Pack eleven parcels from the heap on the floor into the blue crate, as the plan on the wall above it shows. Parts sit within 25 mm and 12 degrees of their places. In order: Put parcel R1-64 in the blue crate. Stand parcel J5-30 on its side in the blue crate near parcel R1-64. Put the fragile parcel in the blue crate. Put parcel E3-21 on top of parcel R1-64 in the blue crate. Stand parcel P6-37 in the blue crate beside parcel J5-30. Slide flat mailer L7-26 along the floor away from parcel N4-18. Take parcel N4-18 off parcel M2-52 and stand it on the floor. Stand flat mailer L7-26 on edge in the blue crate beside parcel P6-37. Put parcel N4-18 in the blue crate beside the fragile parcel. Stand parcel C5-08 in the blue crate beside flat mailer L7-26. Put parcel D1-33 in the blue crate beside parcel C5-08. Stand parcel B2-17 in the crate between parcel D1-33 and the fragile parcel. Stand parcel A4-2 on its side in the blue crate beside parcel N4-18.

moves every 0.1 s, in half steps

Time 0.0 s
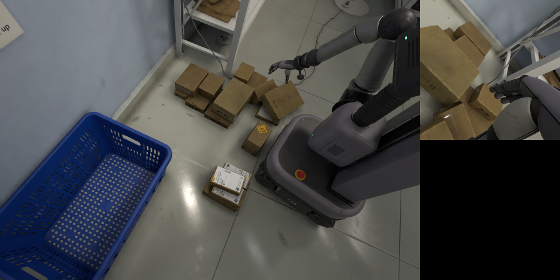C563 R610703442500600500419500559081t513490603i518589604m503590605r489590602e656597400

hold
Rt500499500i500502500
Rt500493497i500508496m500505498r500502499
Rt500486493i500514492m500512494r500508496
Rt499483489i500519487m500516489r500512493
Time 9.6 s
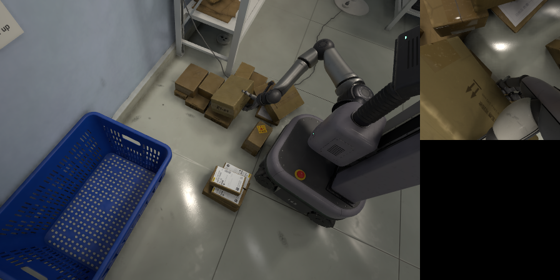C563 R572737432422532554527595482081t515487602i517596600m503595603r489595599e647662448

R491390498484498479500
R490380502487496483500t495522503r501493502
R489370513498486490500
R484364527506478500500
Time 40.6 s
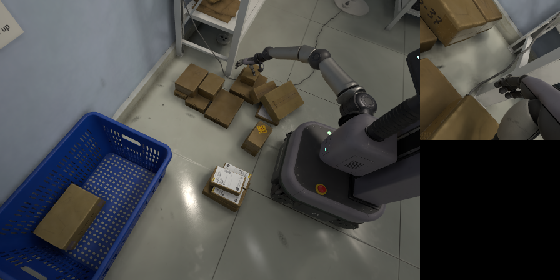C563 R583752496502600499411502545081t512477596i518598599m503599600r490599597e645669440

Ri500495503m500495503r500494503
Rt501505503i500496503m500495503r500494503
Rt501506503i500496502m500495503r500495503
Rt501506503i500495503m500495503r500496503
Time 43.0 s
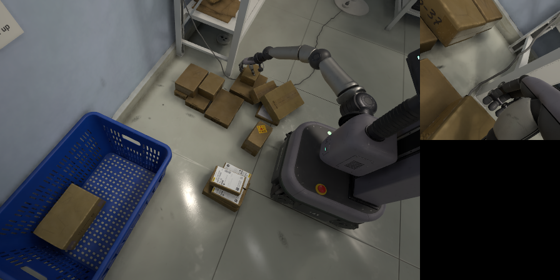C563 R583751496503600499411503545071t512478598i517562605m504562605r489561602e645669440

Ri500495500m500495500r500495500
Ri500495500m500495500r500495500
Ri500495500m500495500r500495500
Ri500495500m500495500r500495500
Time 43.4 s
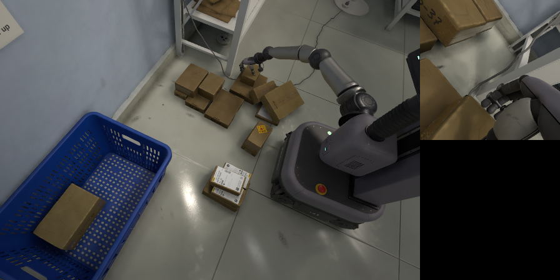C563 R583751496503600499411503546065t512478598i517556605m504556605r489555602e645669440

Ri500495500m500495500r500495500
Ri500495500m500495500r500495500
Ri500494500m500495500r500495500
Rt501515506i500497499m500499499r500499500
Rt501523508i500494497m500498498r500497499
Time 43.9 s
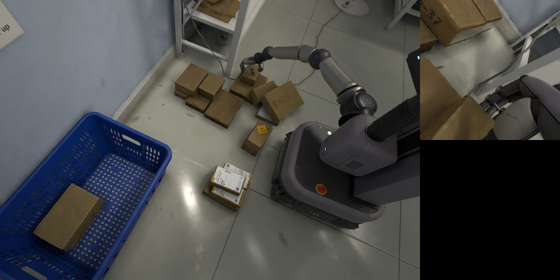C563 R583751496502600499411503545061t512478598i517552606m504552605r489551603e645669440

Rt501531509i500490495m500496497r501496498
Rt501534509i500488496m500494498
Rm500495498
Rr500497499
Ri499489496m500495498
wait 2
R507506496t501530509i499494498m500500499r500501500
R507492496t499518506i500517501m500520501r499520502
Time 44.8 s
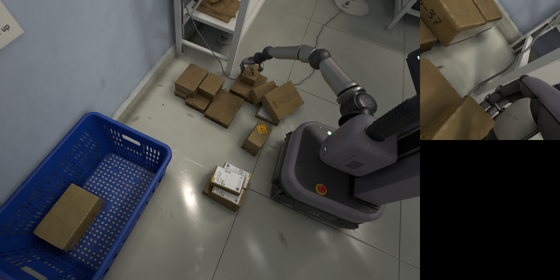C563 R583751496503600499411503545059t511479599i518551605m503552605r489551602e645668440

R507478496t504503501i501538497m500540498r497542497
R503470497t505495497i501546491m500542495r501543493
R500472498t501493495i500534491
Rt497495496m500515494
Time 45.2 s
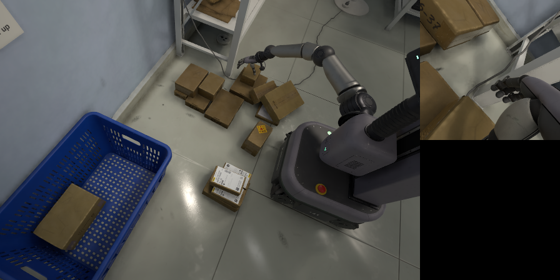C563 R584748495501600500411501545081t515479598i518596600m503594602r489595598e648664441

Rt497499498r501506497
Rr500504498
hold
hold
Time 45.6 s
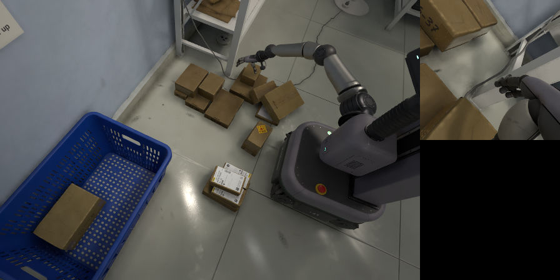C563 R584747495500600500411500545081t512478596i518601598m503601599r490602595e649664441

hold
R508482500t500497499i500502498m500503498r500502499
R519468501
R538454503
R553452505498502500500r500501499
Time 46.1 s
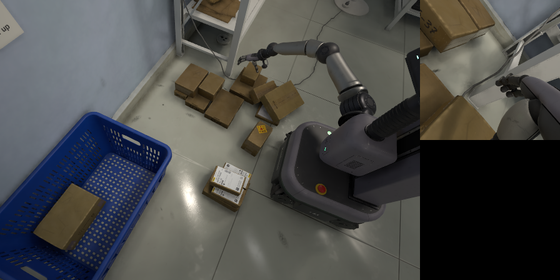C563 R586743496500600500411500545081t512476596i518602596m503604597r490603594e651660441

R557462506500504500500
R551476506
R535488501
hold
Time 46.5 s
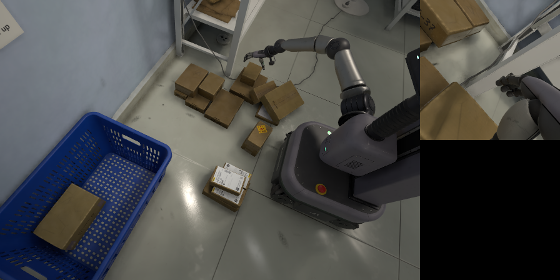C563 R595738497500600500411500546081t512476596i518603596m503604597r490604594e659655442

hold
hold
hold
R500522500500500502500
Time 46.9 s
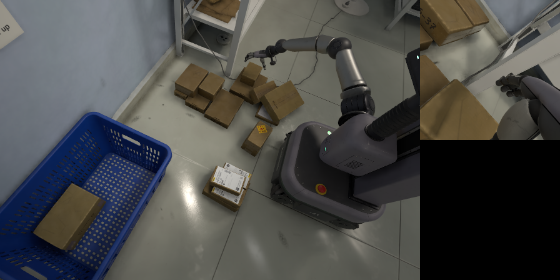C563 R595738497500600500412500547081t512476596i518603596m503604597r490604594e660654442

R499546502
R499566502
R499568502
R500564500
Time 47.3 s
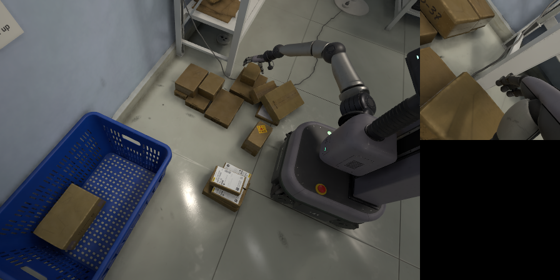C563 R595748497500600500411500547081t512476596i518603596m503604597r490604593e658661443

R502556500
R502536500
hold
R500504500
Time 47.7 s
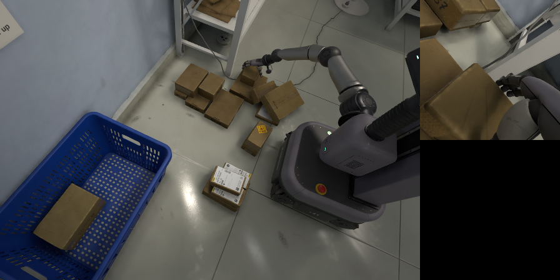C563 R595754497499600500412499547081t512476596i518603596m503604597r490604593e657667443

hold
R500500500
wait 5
R498496500
hold
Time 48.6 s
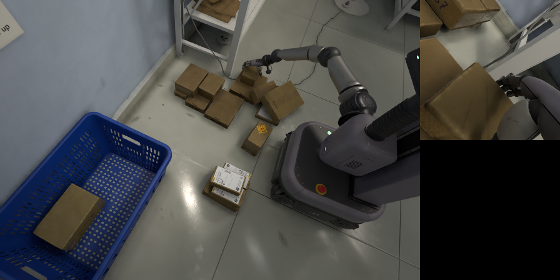C563 R595754497499600500412499547081t512476596i518603596m503604597r490604593e657667443

hold
hold
Rt500503502i500496503m500496503r500496503
Rt500505503i500495504m500495504r500495504
Ri500495504m500495504r500495503
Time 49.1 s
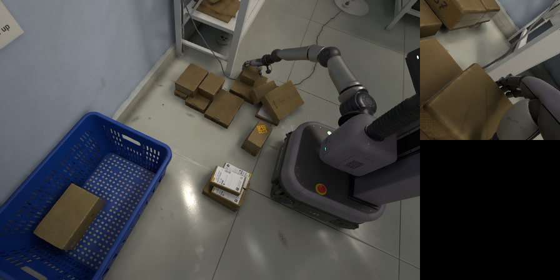C563 R595754497499600500412499547081t512478597i518600598m503601599r490601596e657667443

Ri500494504m500494504r500494503
Ri500492504m500494503r500494503
Rt500502501i500496502m500494503
Rt500503502m500494503r500496503
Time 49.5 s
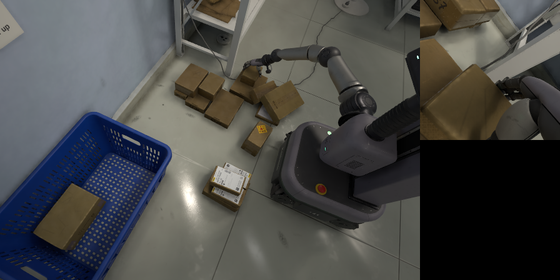C563 R595754497499600500412499547081t512481599i518595602m503594603r490594599e657667443

Rt500503502m500495502r500497502
Rt500498499m500495501r500496502
Rm500495501r500495501
Rt501505502i500496501m500499500r500495501
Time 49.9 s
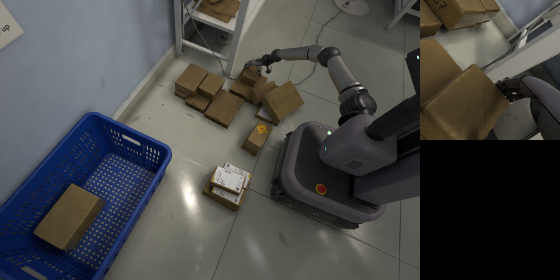C563 R595754497499600500412499547081t512480599i518595602m503589605r490590602e657667443

Rt500516505i499492503m500498501
Rt500523506i499488504m500495501
Rt500523505i499488504m500492501r500495501
Rt500519504i500486504r500494501
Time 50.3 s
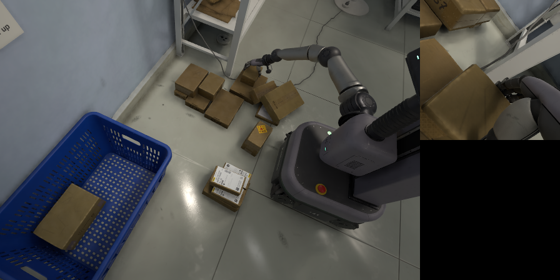C563 R595754497499600500411499547081t513487602i518591603m503588605r490588602e657667443

Rt499518504m500491501
Rr500493501
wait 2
R501482498
R501458496501502498500
R497426495500502500500
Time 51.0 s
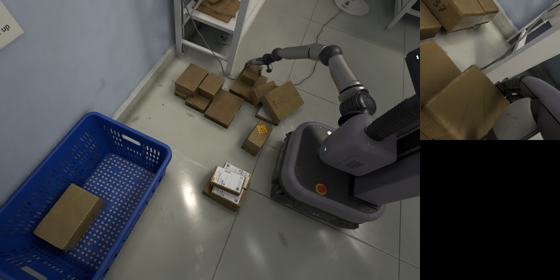C563 R595751497500600500412500547081t513487602i518591603m503588606r489588602e657665443

R489402490497502503500t497518503i500488503
R468396473486506512500
R445400452476508520500
R426412434468510529500t496516503m501491501r501492502
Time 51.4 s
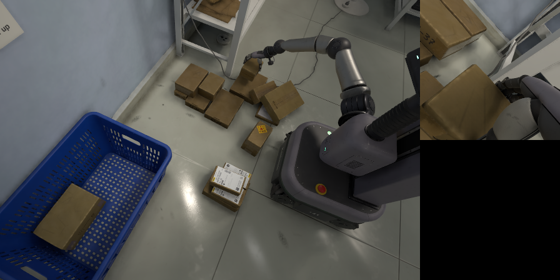C563 R589735492493599492413497550081t513488603i518592602m503589605r489589601e659654442

R415422425465510532500
R414430421463510532500
R413432417461510533500
R417432416461508533500t496516503m501490501
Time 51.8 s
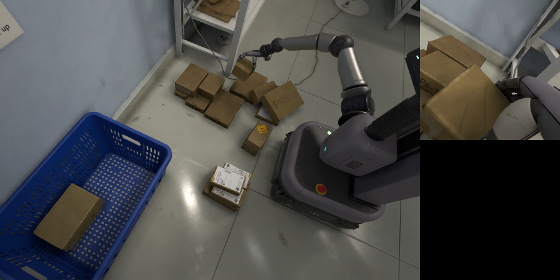C563 R574724478474593473417493556081t512487602i518592602m503589605r490589602e660651441

R418430413459508533500
R420428411459506533500
R422424411459506533500
R424420410460506531500t498515503
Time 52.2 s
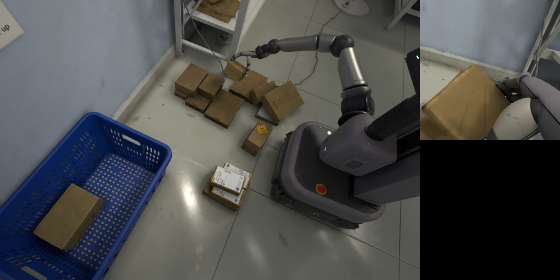C563 R560712463457578454421492561081t511487602i518591602m503589605r490589602e660651441

R425416408460506531500
R429414407460506529500
R431412406460506529500
R435412407461506526500
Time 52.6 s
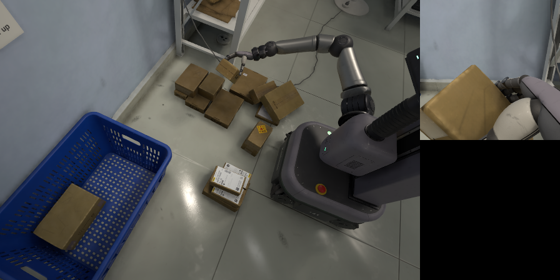C563 R548698448444558441425494565081t511487602i518591602m503589605r490589602e659650441

R440412412465506523500
R452422424470504520500
R464438439475502515500
R480460462
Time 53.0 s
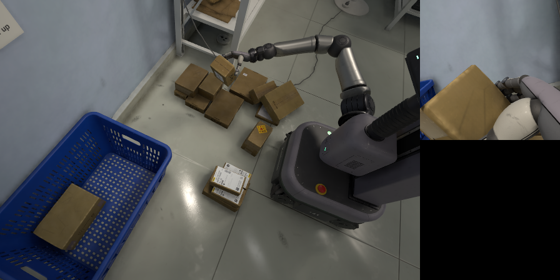C563 R540686436437541434427497568081t511487602i518591602m503589605r490589602e657651441

R491478480
Rt499514503m500490501r500490502
hold
hold
hold
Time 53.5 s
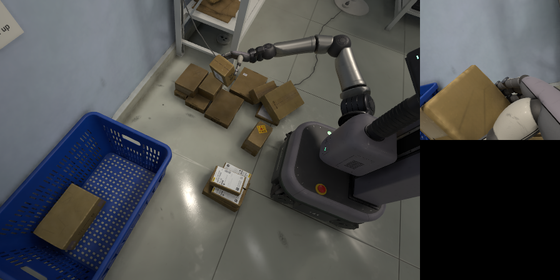C563 R539684434437539433427498568081t512487602i518591603m503589605r489589602e656650440

B500502500
B501507500
B501514500
B501522500
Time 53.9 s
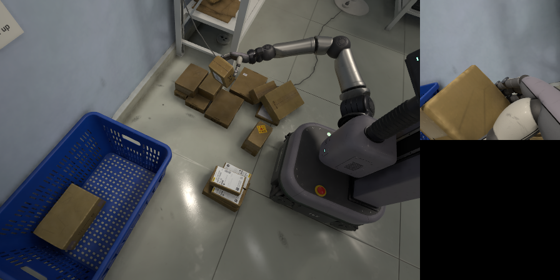C563 R538684431437539433427498568081t512487602i518591603m503589605r489589602e655650438

B502529501
B503536501
B503542501
B503548501
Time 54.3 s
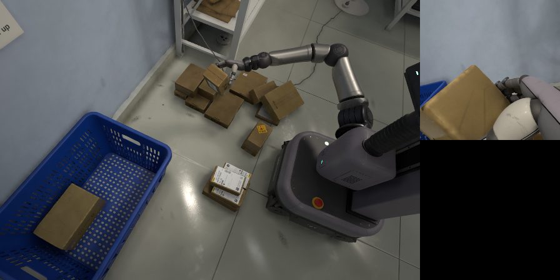C563 R531684417437539433427498568081t512487602i518591603m503589605r489589602e648650424

B504553501
B505558501
B505562501
B505565501
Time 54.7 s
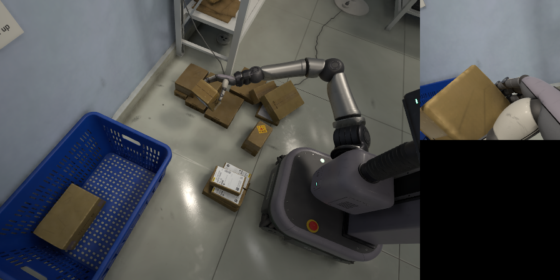C563 R519684394437539433426498568081t512487602i518591603m503589605r489589602e636650401

B505567501
B505569502
B505570502
B505570501
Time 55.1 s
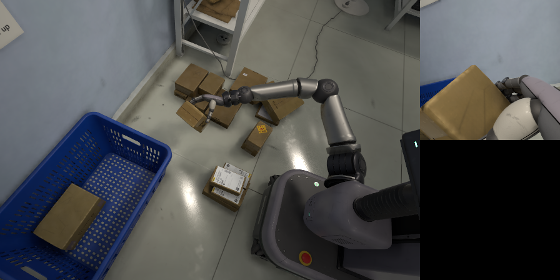C563 R505684366438539433426498567081t512487602i518591603m503589605r489589602e622650374

B505570501
B505568501
B504566501
B504563501
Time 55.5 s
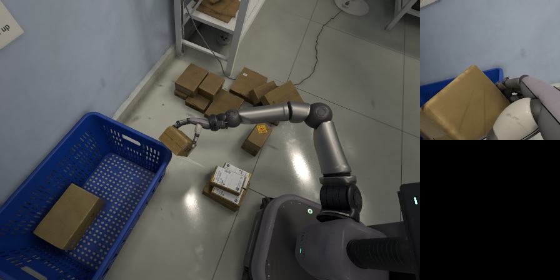C563 R492684339438539432426498567081t512487602i518591603m503589605r489589602e608650346

B504559501
B504554501
B504549501
B504544501
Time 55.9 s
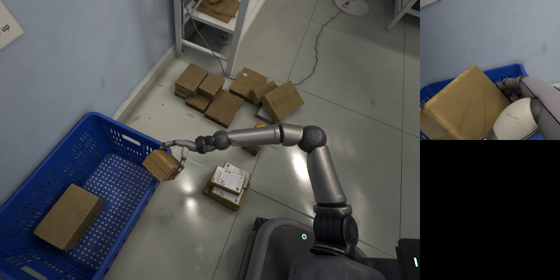C563 R481684316438539432426498567081t512487602i518591603m503589605r489589602e597650324

B503538501
B502531501
B501524501
B501517500
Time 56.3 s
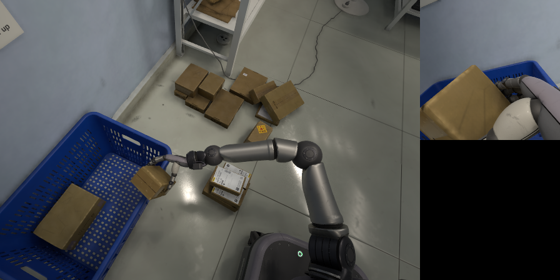C563 R474684303438539432425498567081t512487602i518591603m503589605r489589602e591650311

B501510500
B502503500
B509501500
B522502500
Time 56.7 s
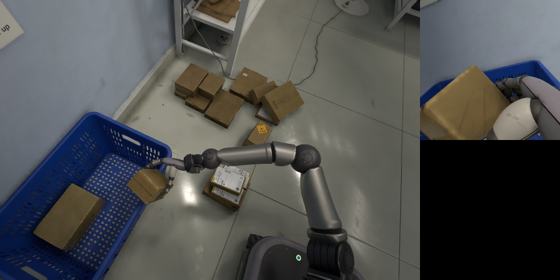C563 R472684301438539432425498567081t512487602i518591603m503589605r489589602e588650309

B535504500
B545506500
B552507500
B558507500
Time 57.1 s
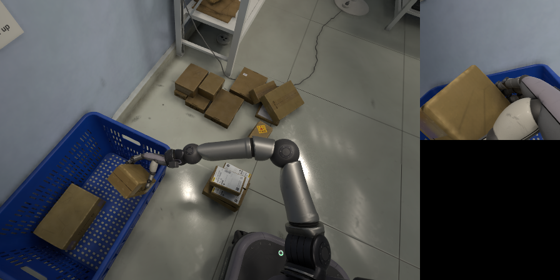C563 R454684305438539432425498567081t512487602i518591603m503589605r489589602e570650314

B562507499
B563507499
B560507500
B555507500
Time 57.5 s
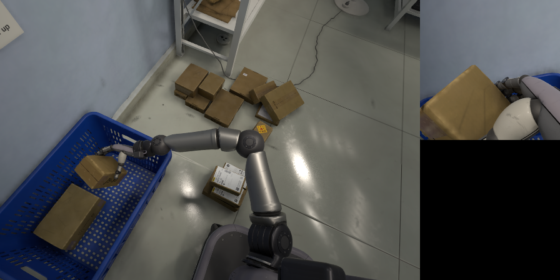C563 R427684313438539432425498567081t512487602i518591603m503589605r489589602e544650321

B547506500
B538505500
B527503500
B515502500
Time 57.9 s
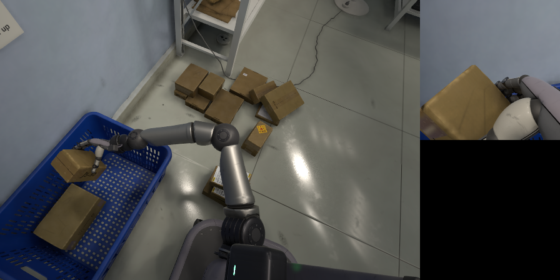C563 R410685317438539432425498567081t512487602i518591603m503589605r489589602e527650326

R502496500499502502500 B508500500
B514496500
B529491500
B542488500
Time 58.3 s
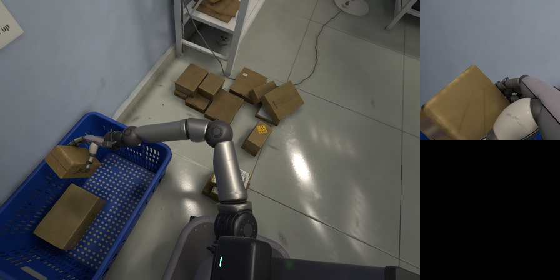C563 R406684320437538432426497567081t512487602i518591603m503589605r489589602e521651330

B546488500
B541489500
B529492500
B513497500
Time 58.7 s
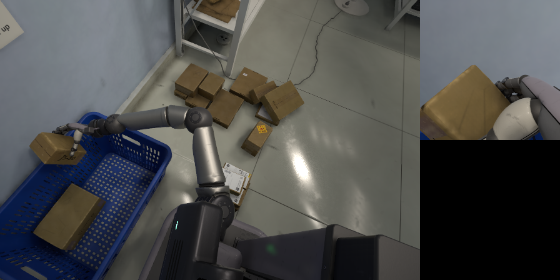C563 R389685332437538432426498567081t512487602i518591603m503589605r489589602e506651341

hold
hold
hold
hold
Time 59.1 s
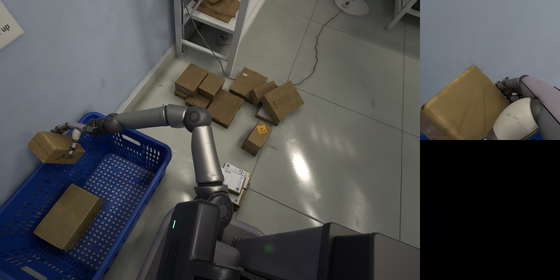C563 R389684332437538432426498567081t512487602i518591603m503589605r489589602e506651341

hold
Rt499515503i499488504r502491502
hold
hold
hold
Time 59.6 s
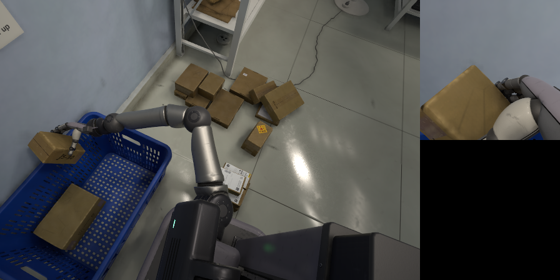C563 R389684332437538432426498567081t513487602i518592603m503589606r490588602e506651341

R490510478495504497500
R478522454488510493500
R468538423479518489500
R463550404473524484500
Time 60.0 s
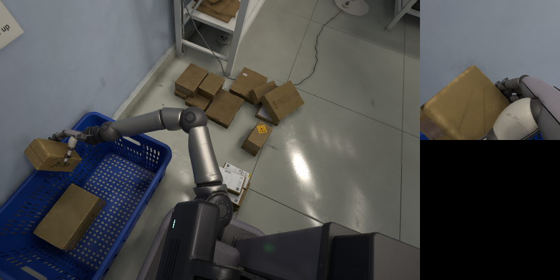C563 R385688325434536434431506572081t513487602i518592603m503589606r490588602e503652340

R466554391470528479500
R471552386469528475500
R481546383468528473500
R487542384468526471500
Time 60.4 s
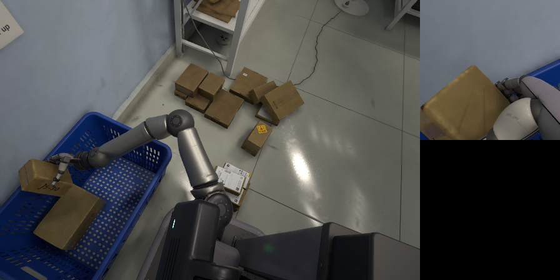C563 R380697306429534438445528579081t513487602i518592603m503589606r490588602e492651337

R496534386469524469500
R505528389471522466500e440472458
R512522392470520464500
R519518394470516462500
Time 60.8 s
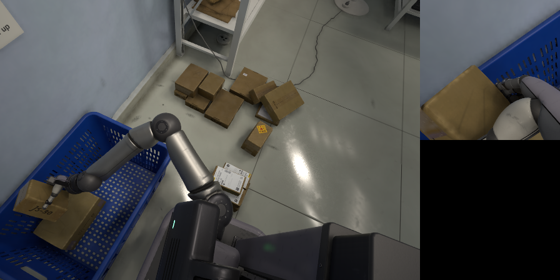C563 R381702289428537441463550578081t513487602i518592603m503589606r490588602e482647330

R523512397470512462500t497516503i500486504m502490502r500492502
R526508400468510463500
R529504404467506461500
R533504409465504461500
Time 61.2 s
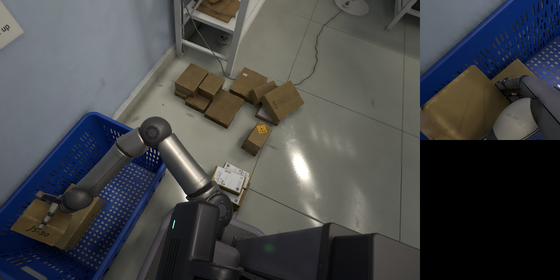C563 R385704272433541438480570569081t512487602i518592603m503589606r489589602e476642323

R536498413466500463500
R538496414464498464500
R539494420464496464500
R539492424464494464500
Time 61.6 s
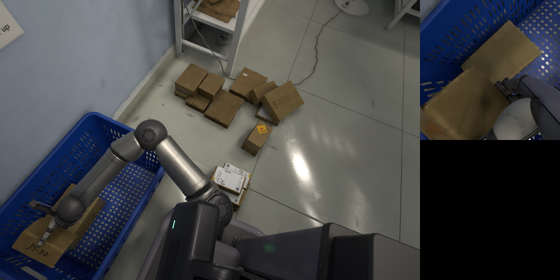C563 R391704259442541430496585553081t512487602i518592603m504589606r490589602e473641320

R538488430466492463500
R536488437467492467500
R533488450470492472500
R526488463476492479500
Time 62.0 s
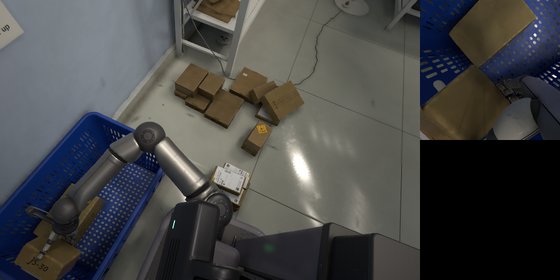C563 R397702249452537420510592537081t512487602i518592603m504589606r490589602e471645321

R515492478486494485500
hold
hold
hold
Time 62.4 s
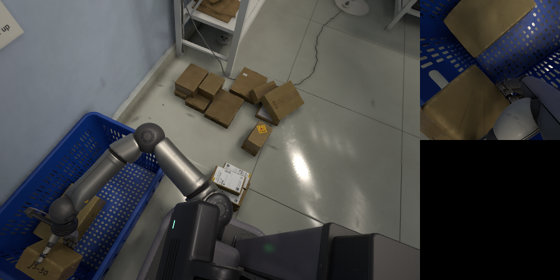C563 R399701246456536418514593533081t512487602i518592603m504589606r490589602e471647321

hold
Rt498515503i499486504m500490501r501492502
hold
R502498500
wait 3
R502522500498500500500
R503546497
